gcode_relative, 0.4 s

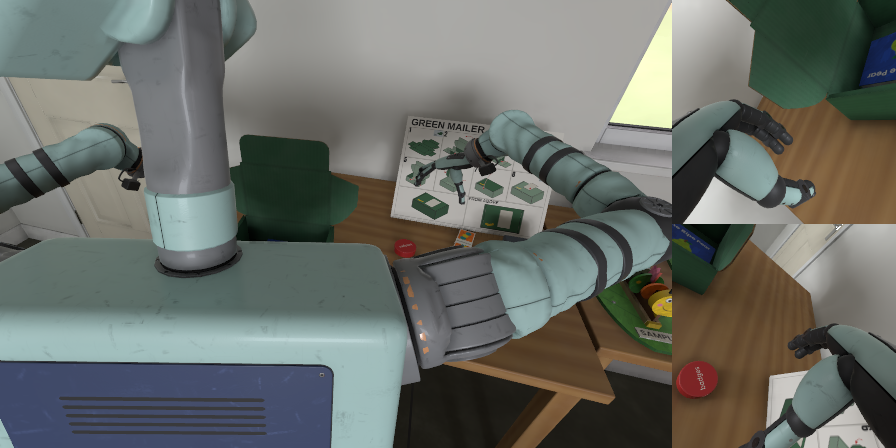R 557 -372 933, 4 5 -100, 64 77 6, 81, tips 13 -20 98, 18 96 101, 4 96 102. L 548 232 905, 14 -6 -99, -69 71 -14, 40, tips 13 -13 104, 18 -65 105, 4 -65 105. Base. Camera -127 -108 1323, 81 -2 -58, -1 -100 3

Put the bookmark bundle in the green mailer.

T1 G91 G1 X6.4 Y-67.4 Z-65.3 A-1.3 B1.4 C6.3 S80.6
T1 M100 (thumb) -0.1 5.0 2.8
T1 M100 (index) -0.1 -4.4 1.8
T1 M100 (middle) 0.0 -3.8 1.7
T2 G91 G1 X0.0 Y0.0 Z0.0 A0.0 B0.0 C0.0 S40.1
